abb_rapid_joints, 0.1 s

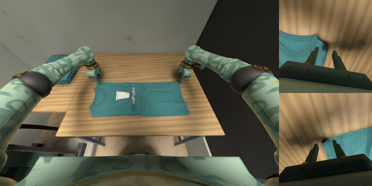R joints 83 26 -91 42 112 -88 -47, 628 -302 57, 2 1 -100, -100 2 -1, 47. L joints 77 27 -78 44 103 -94 -45, 623 304 54, 1 0 -100, 100 0 1, 46. Torso joints 320. Base. Head 0 55. Camera 145 0 566, 57 0 -82, 0 -100 0
T_ROB_R: MoveAbsJ [82.5,26.5,-90.9,42.5,112.2,-87.8,-46.6], vmax, fine, tool0;
T_ROB_R: g_MoveTo 46.6;
T_ROB_L: MoveAbsJ [77.5,26.7,-77.9,43.8,103.3,-94.1,-44.9], vmax, fine, tool0;
T_ROB_L: g_MoveTo 45.9;
Set_torso [320.4];
Set_base [0.0,0.0,0.0];
Set_head [0.0,54.9];

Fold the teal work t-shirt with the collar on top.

T_ROB_R: MoveAbsJ [81.4,25.3,-90.9,42.1,110.7,-85.7,-47.0], vmax, fine, tool0;
T_ROB_L: MoveAbsJ [76.4,26.3,-78.0,44.5,101.8,-92.0,-44.7], vmax, fine, tool0;
